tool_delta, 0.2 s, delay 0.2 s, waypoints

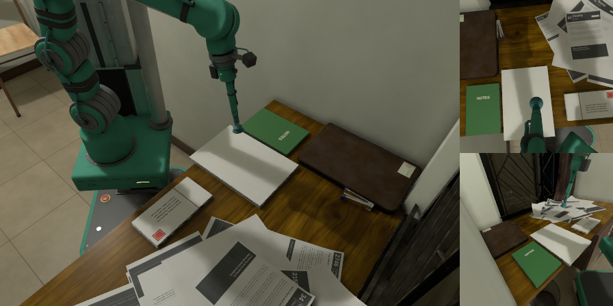R 24 636 671, 17 97 -15, -60 -1 -80, 40. Camera 833, 0 74 68, 100 0 0

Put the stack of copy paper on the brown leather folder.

R469488544515508523500
